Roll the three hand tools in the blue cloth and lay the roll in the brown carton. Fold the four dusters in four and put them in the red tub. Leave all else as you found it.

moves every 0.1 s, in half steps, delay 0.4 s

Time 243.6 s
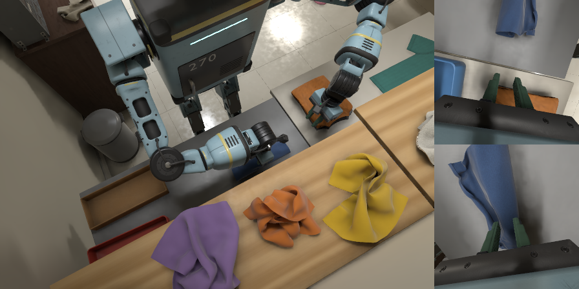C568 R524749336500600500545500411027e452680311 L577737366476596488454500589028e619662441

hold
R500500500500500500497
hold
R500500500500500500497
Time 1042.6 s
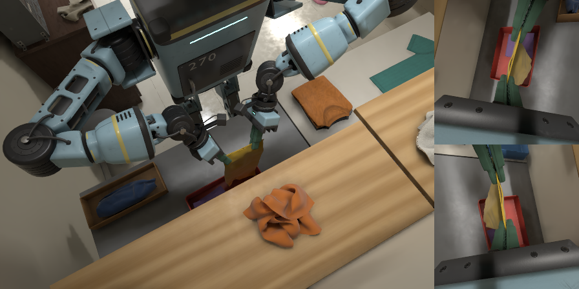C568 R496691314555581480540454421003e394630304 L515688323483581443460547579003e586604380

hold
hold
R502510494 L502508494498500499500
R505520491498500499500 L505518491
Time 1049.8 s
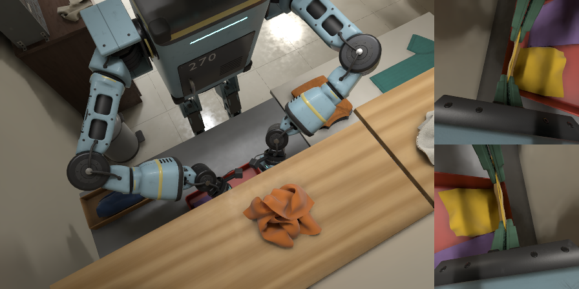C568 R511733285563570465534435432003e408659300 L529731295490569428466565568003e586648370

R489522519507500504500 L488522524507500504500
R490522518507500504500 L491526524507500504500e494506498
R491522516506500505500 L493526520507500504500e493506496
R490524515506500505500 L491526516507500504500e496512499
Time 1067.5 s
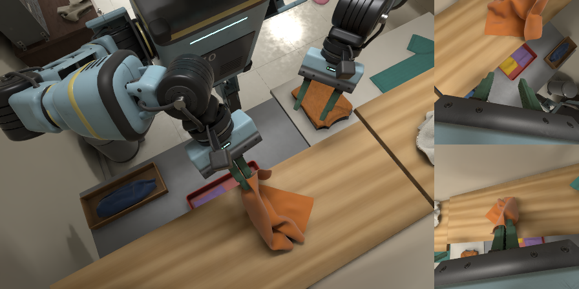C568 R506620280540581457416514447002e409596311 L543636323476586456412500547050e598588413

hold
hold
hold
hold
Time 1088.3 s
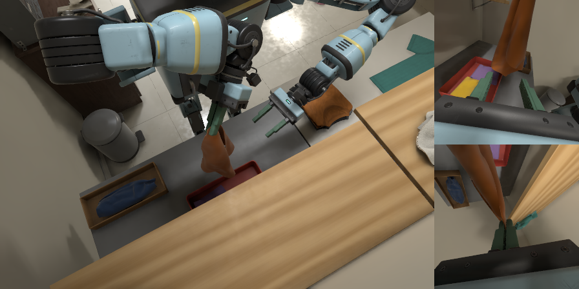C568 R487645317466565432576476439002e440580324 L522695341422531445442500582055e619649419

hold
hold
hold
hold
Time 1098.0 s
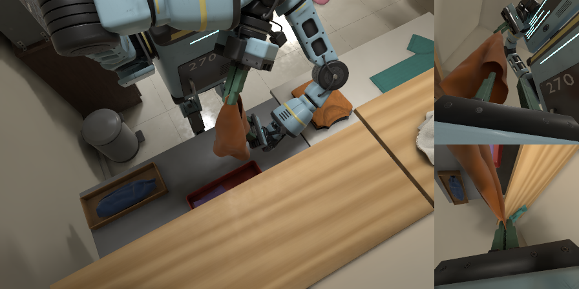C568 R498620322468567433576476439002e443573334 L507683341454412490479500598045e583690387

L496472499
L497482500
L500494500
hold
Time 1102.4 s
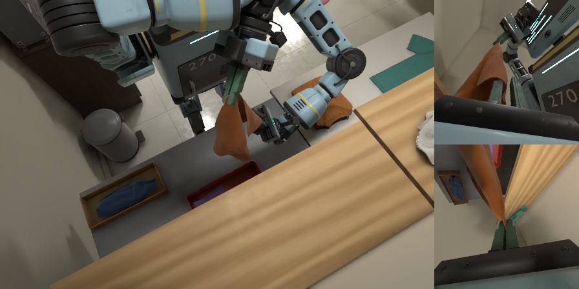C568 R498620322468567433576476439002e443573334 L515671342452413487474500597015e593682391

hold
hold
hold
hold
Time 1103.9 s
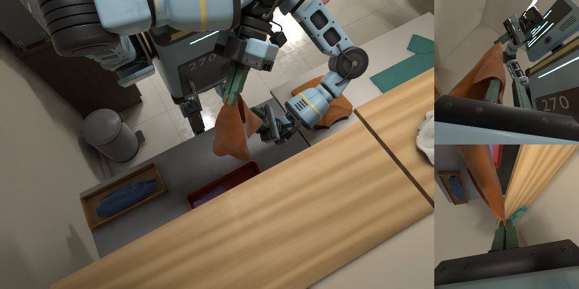C568 R498620322468567433576476439002e443573334 L515670342452413488488493599024e594680390

L498498499512528505500
L500496497513528506500
L500498497515528504500
L501498498513528503500
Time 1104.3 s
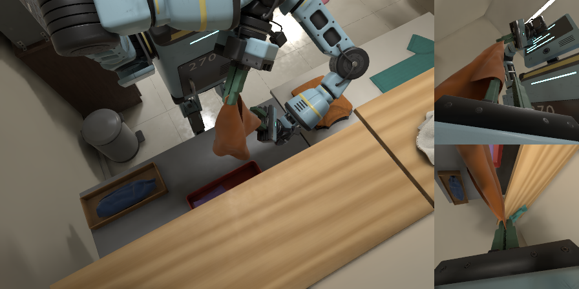C568 R498620322468567433576476439002e443573334 L515670342452413490508484598024e594678388

L501498498512528505500
L500498497513528506500
L498498496515528504500
L500498497513528503500
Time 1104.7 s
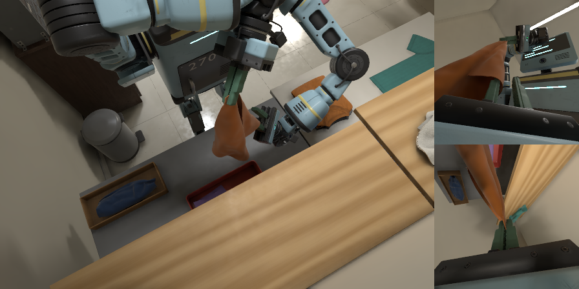C568 R498620322468567433576476439002e443573334 L515669341453412491532474591024e592676385

L500498497513528503500e497504500
L500500497512528505500
L501500496512528505500
L498500496510528503500
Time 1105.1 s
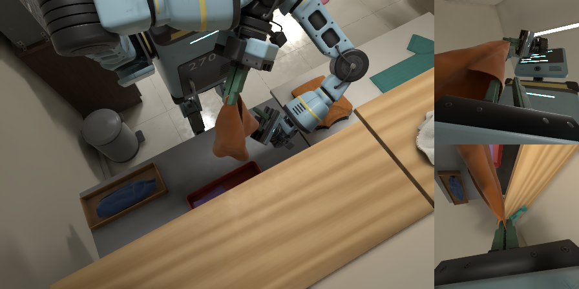C568 R498620322468567433576476439002e443573334 L515669341454411492549467581024e591675384

L498500496510528503500e495504496
L500500494512528505500e496512502
L500500494513530503500
L498498493510530503500
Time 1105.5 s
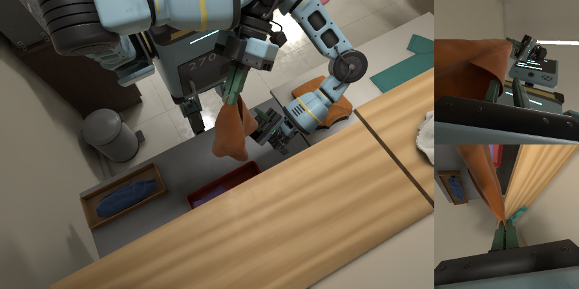C568 R498620322468567433576476439002e443573334 L515669340455411494568461562024e590675383

L498498493510528503500e490506497
L498500493510528503500e492514504
L498500493512528505500
L496500492513530503500
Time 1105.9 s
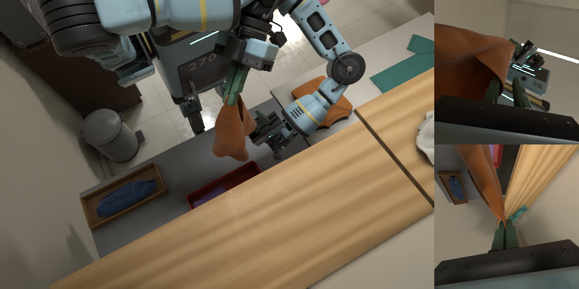C568 R498620322468567433576476439002e443573334 L515669339456410496581459542024e589676382

L496498492512530502500e491506495
L496500492510528503500e490514502
L498500490512528505500e488510498
L498498490512528505500
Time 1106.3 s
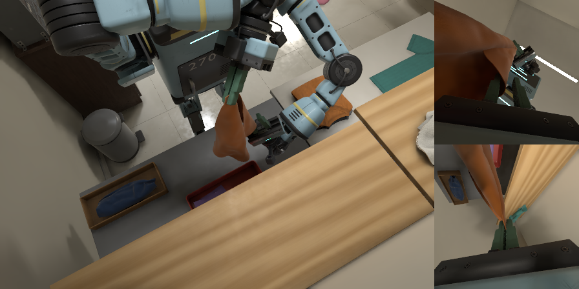C568 R498620322468567433576476439002e443573334 L515668337458409498588459522024e587678381

L498500490510528503500
L496500492510526503500
L500500494506516502500
L500500497503506500500
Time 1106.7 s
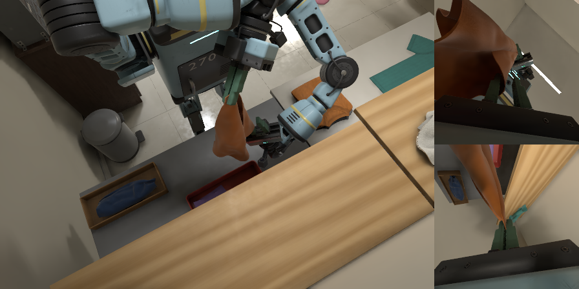C568 R498620322468567433576476439002e443573334 L514668335460408499592460495024e584679380

hold
hold
hold
hold
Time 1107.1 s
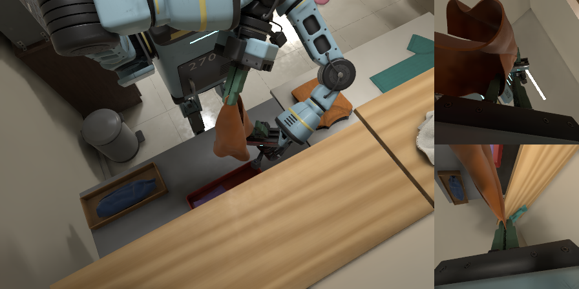C568 R498620322468567433576476439002e443573334 L513668333462407500590463476024e582679378

hold
L498500499502508501500e494508500
L495502496505516504500e489516501
L492502494505520504500
L494500492505520504500
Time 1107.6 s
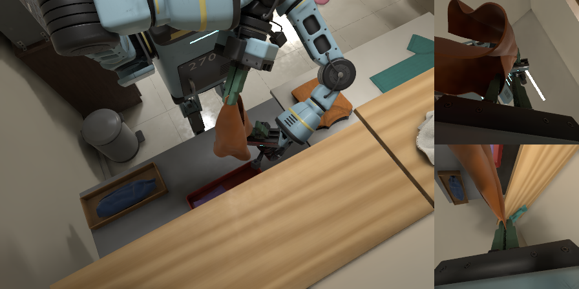C568 R498620322468567433576476439002e443573334 L513668333462408500590463476024e582679378

L495500493506518502500
L494502495506518502500
L495500493505520504500
L494500492505520504500
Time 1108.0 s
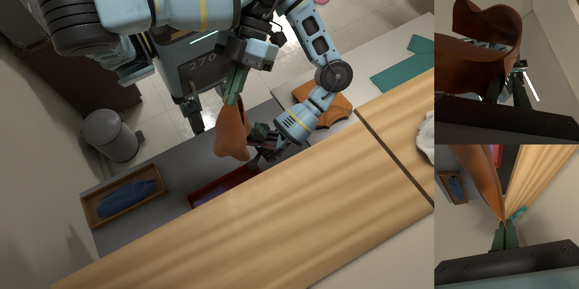C568 R498620322468567433576476439002e443573334 L513668333463407501588465468024e580681378

L494500492506518502500
L495500493506518502500
hold
hold
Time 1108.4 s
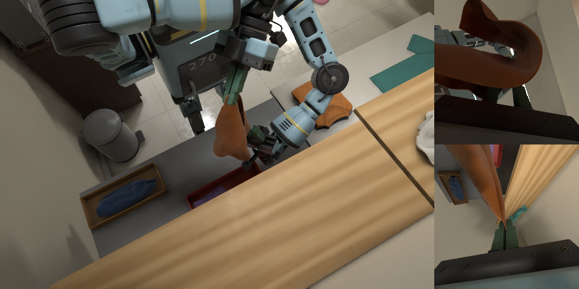C568 R498620322468567433576476439002e443573334 L511668331466406503582469452024e577681376

L500500500500500500500
hold
hold
hold
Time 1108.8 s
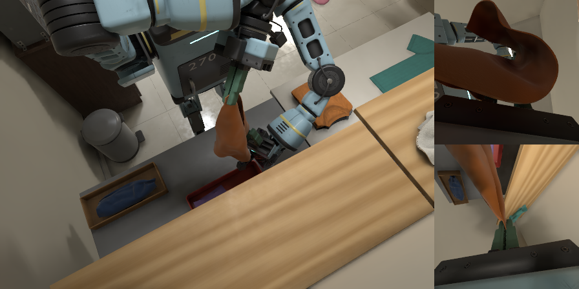C568 R498620322468567433576476439002e443573334 L510668330468405504576472442024e574681375

hold
hold
hold
hold
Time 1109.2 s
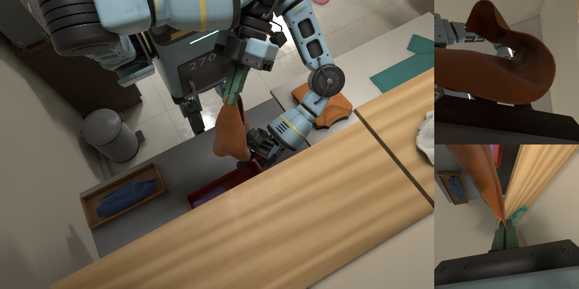C568 R498620322468567433576476439002e443573334 L510668330468405504576472442024e574681375

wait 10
L497500500500500500494
L496500499
L494498498500500500496
L494498498
L494498498
L495500496
hold
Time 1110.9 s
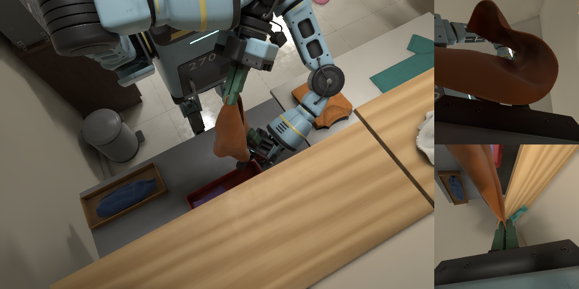C568 R498620322468567433576476439002e443573334 L510668330468405504576472442018e574681374

L500500500
hold
hold
hold
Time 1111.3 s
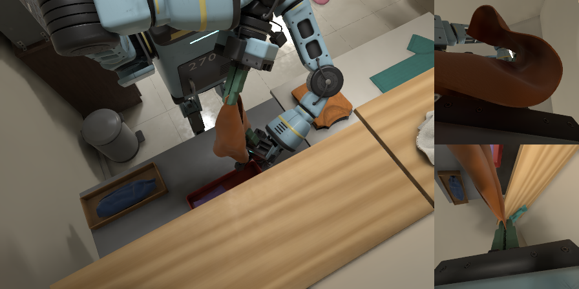C568 R498620322468567433576476439002e443573334 L509668329468405504576472442014e573681374

L500500500500500500495
hold
L500500500500500500497
hold
L500500500500500500497
hold
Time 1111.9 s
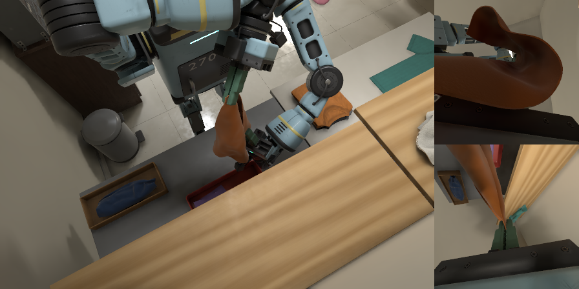C568 R498620322468567433576476439002e443573334 L508668329468405504576472442009e573681374

hold
L500500500500500500504
hold
hold
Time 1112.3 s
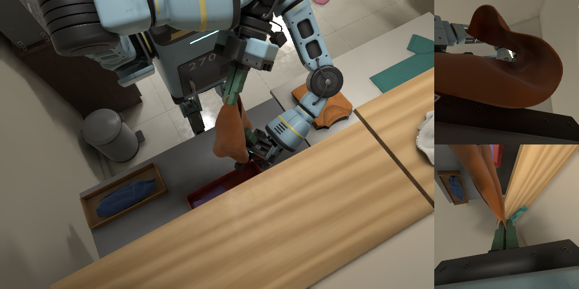C568 R498620322468567433576476439002e443573334 L508668329468405504576472442002e573681374

hold
hold
hold
hold
hold
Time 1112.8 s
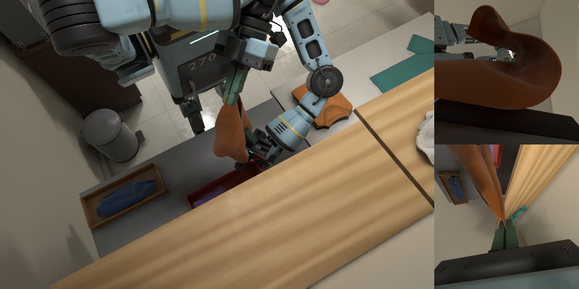C568 R498620322468567433576476439002e443573334 L508668329468405504576472442002e573681374

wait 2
R500502500 L502498504496488499500
L506498508493476496500
R498502499503500500500 L508498509491470495500
R498502499 L506498508491470495500
R498504499 L506498508491470495500
R497504500 L506498508491470495500
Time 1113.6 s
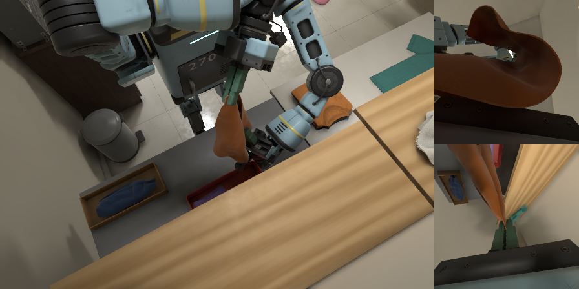C568 R498620322468567433576476439002e443573334 L508668329468405504578471445002e574681374

R497502500501500498500 L508498509491470495500e519496511
R497502500 L506498508491470495500e518496510
R498504499 L506498505491470495500e518500513
R498504499 L505498507490470497500e517504514
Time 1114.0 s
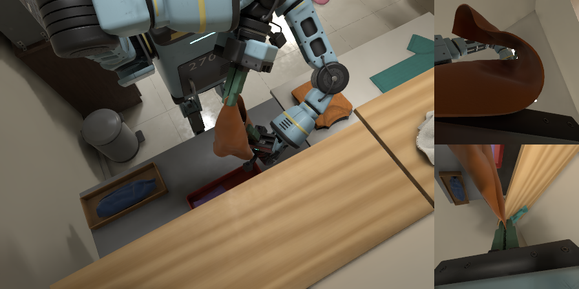C568 R498620322468568434576477439002e443573333 L510667331463407502587465466002e578681377

R497502500501502498500 L506498508490470497500e518502515
R497502500 L506498508491470495500e517502517
R497504500 L506498505491470495500e517502517
R498504499 L506498505491470495500e516502516
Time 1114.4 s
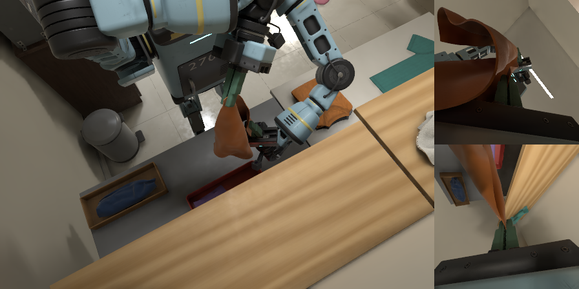C568 R497621322469569435576477439002e442574332 L511667333460408499591461486002e583681380

R498504499503500500500 L506500505491470495500
R497504500 L506498505491470495500
R497504500501500498500 L505500504491470495500
R496504499 L505498504491470495500
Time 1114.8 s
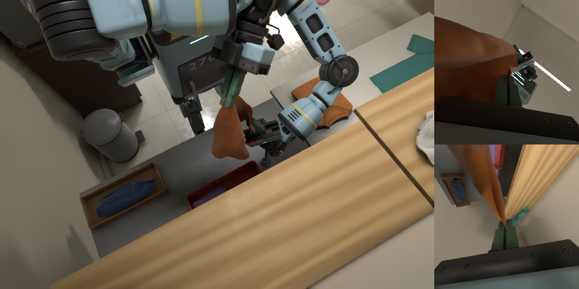C568 R497622322468570435575476438002e441574332 L513667334458409496590458510002e586682384

L505498504491470495500
R498504499501500498500 L506500505491470495500
R497506500504502498500 L506500505490472494500
R497506500504502498500 L505500504488472493500e508498509
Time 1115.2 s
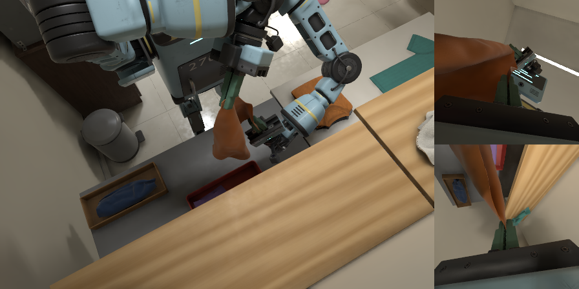C568 R496623322469571436575477438002e441574331 L514666335456411492582456537002e589683387

R497504500504500498500 L502500504485474493500
R496504499504500498500 L502500504486474491500
R496506499503502497500 L503500503486472491500
R497504500503502497500 L505500504486472491500
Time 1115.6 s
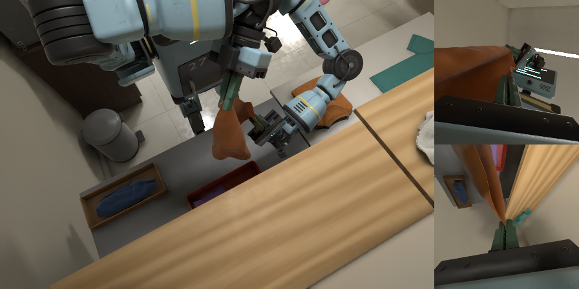C568 R496624322469572438574477437002e440575330 L515666336454412488570456557002e592684392

R497504500505502497500 L503500503486474491500
R497504500 L503500503486474491500
R496504499503500497500 L502500504486472491500
R497506500503500497500 L503500503486472491500
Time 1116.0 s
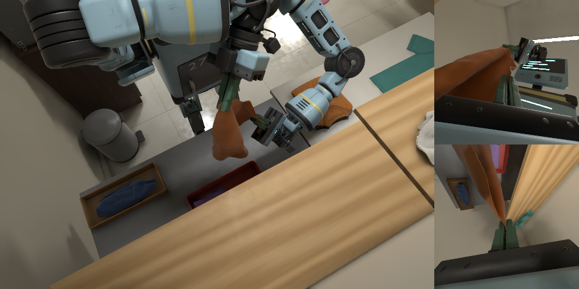C568 R495625321470574440573477436002e439575329 L516666337452413488553460575002e594684394

R497506500505502497500 L503500503486474491500
R496504499505502497500 L503500503486474491500e508500509
R494504500504502498500 L502500501486472491500
R494506500504502498500 L502500501486472491500
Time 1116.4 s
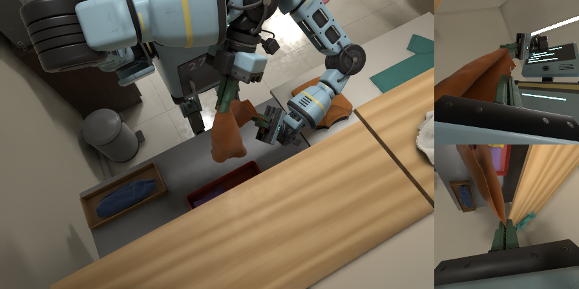C568 R494626321471576442572477434002e437576328 L516666338449415486534465588002e595685397

R494506500503502497500 L503500503486474491500
R496506499503500497500e487498500 L503500503486476491500
L502500501491484495500
hold
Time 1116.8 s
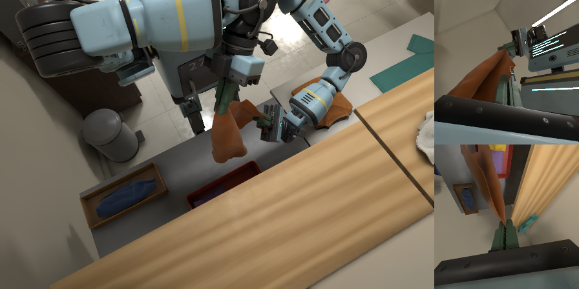C568 R493627321472579445570478432002e435577327 L517666338446417484512473596002e597686400

hold
R500500500
hold
hold
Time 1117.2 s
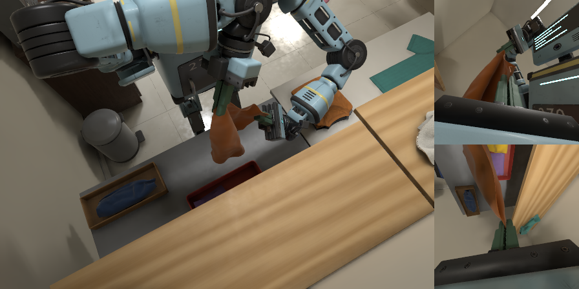C568 R492628321473580447570478432002e434577326 L517666339444419482494482598002e598687403

hold
hold
R497504500501502498500 L502500501493488496500
R496508499504502498500 L503500503488476493500
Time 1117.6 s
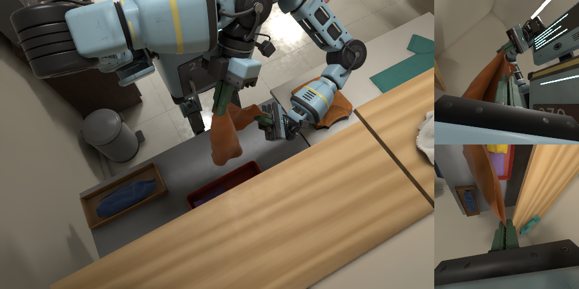C568 R492628321473580447570478432002e434577326 L518666339445419482494482598002e598687403

R494508500505502497500 L503500503486472491500
R494508500 L503500503486472491500
R493508499504500498500 L506500502486474491500
R494510498505502497500 L506502502488474490500e508498515
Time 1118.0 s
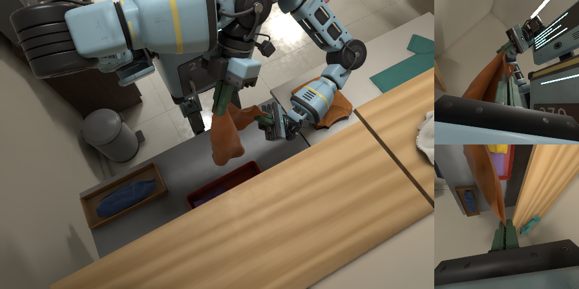C568 R492628321473581447569478431002e433577326 L518666339444419482491484598002e598687403

R493512499508504494500 L504502501497480485500
R493516499511504493500 L500504500510486479500
R492518501511504493500 L502506501516488474500
R492522501509504492500 L504506501515490473500
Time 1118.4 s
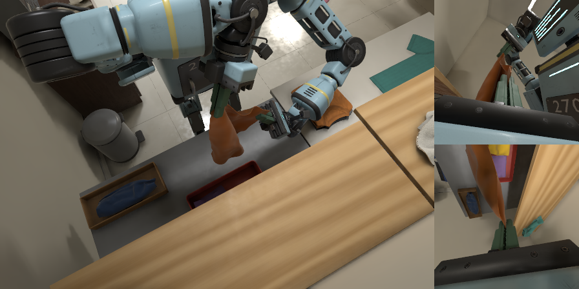C568 R491630321474583450568479430002e431578325 L519666339443421478470495595002e599689407

R490526499511504491500 L506506502515490473500
R488528498512504492500 L504508501516490474500
R487530497512504492500 L506508500516490474500
R488532498512504492500 L506506502516490474500
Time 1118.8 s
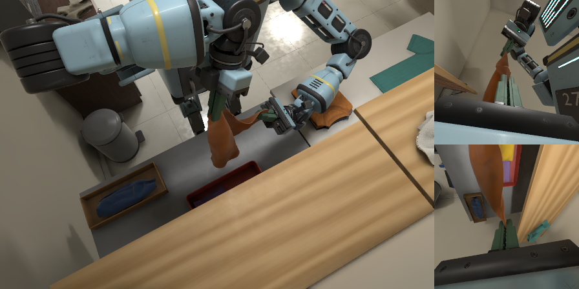C568 R489634321477587457565481427002e428580322 L519667339436431467457497590002e604685413

R488536498512504492500 L507506504516490474500
R488536498512504492500e475520487 L507508501515490473500
R487536497512504492500 L506510500515490473500
R487534497511504491500 L506508500515488476500
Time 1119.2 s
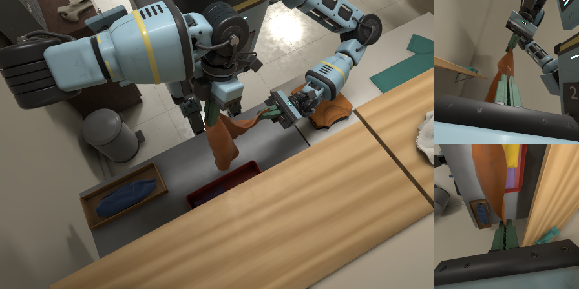C568 R487640321482592465562483423002e423585318 L520668340427449455450496586002e611678421

R487536497509504492500 L506508500515488476500
R488536498511504493500 L504508501516490474500
R491536498512504492500 L504510501516494474500
R491534498512504492500 L502510501516498474500
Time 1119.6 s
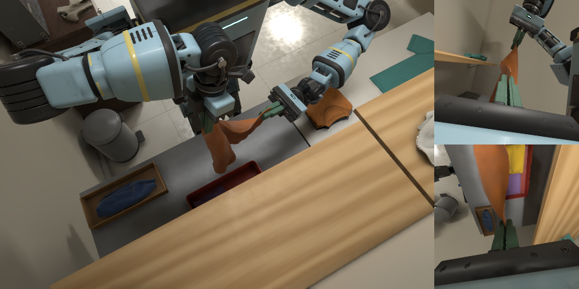C568 R484648320487596474558486420002e417590314 L522670340422471444442497582002e615671427

R491532498512504492500 L497510500515502476500
R491530498509504492500 L497508500515506479500
R493530499509504492500e477518496 L499510502517508480500
R493530499511504493500 L499510502516510477500
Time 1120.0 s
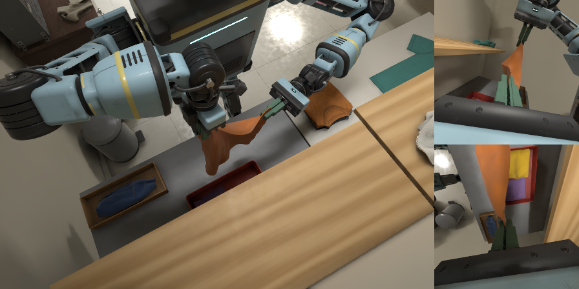C568 R482656320492598482555489417002e411596310 L523672340423493436436499577002e617667432

R493532499512504492500 L499512502516510477500
R493534499511504491500 L500512500518510476500
R491536498511504491500 L499514502518510476500e477382452
R491536498512504492500 L499514502518510476500e465384452
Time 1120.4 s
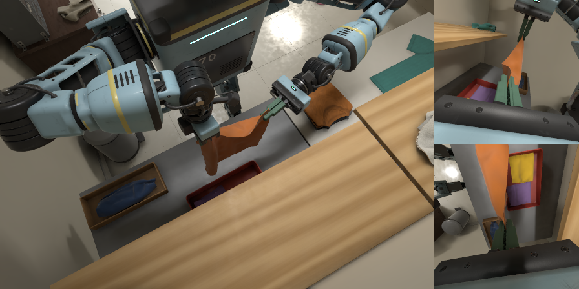C568 R480662319497599489552492415002e406602309 L522674340422510439438501579002e620652427

R493538499512506492500 L500518500519510474500e453380450
R494538498511506491500 L502516501519510474500
R493540499512504492500 L500518500519510474500
R493538499512504492500 L498516499518512476500
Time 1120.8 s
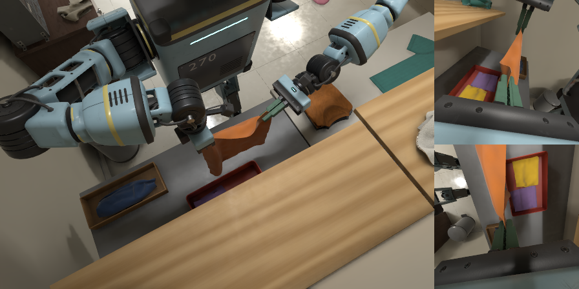C568 R478669319503600497549496413002e400609307 L522677341421531447444500583002e618627417

R494530498509504492500 L500512500514510480500e437432463
R496516499 L502506501507504488500
hold
hold
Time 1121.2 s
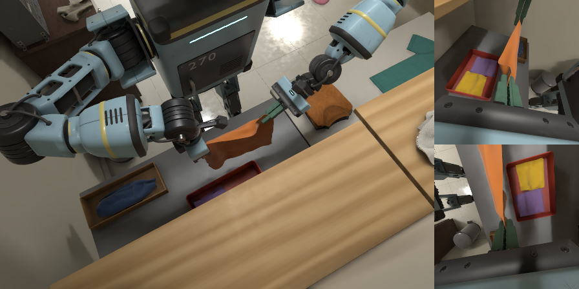C568 R477679319510599507546502411002e394616307 L522681341426555460451498587002e605603406

hold
hold
hold
hold
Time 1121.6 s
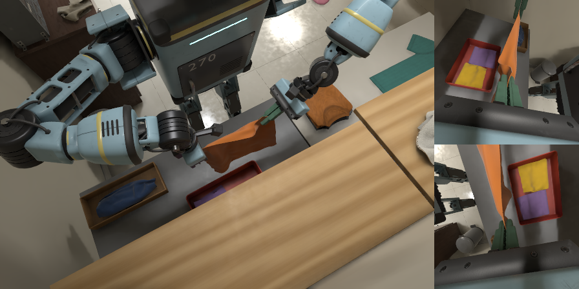C568 R476683318514598511544504410002e391620307 L522682341431564467454496589002e596593401

hold
hold
hold
hold
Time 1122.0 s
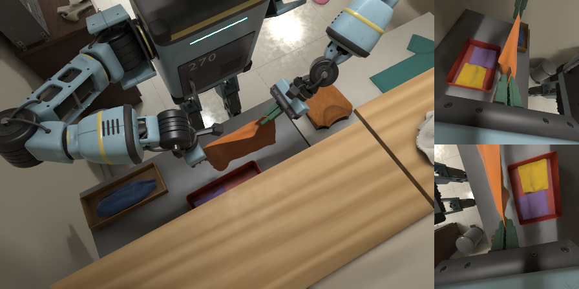C568 R476683318514598511544504410002e392620307 L522682341431564467455496589002e596593401

hold
hold
hold
hold
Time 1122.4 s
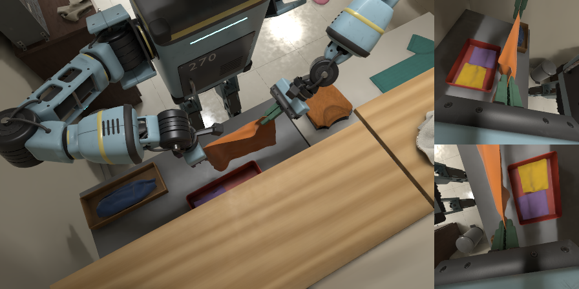C568 R476683318514598511544504410002e392620307 L522682341431564467455497589002e596593401

hold
hold
hold
hold
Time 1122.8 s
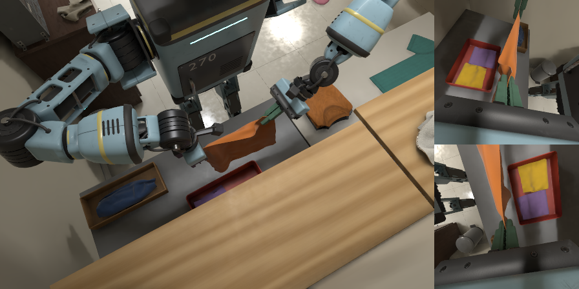C568 R476683318514598511544504410002e392620307 L522682341431564467455497589002e596593401

hold
hold
hold
hold
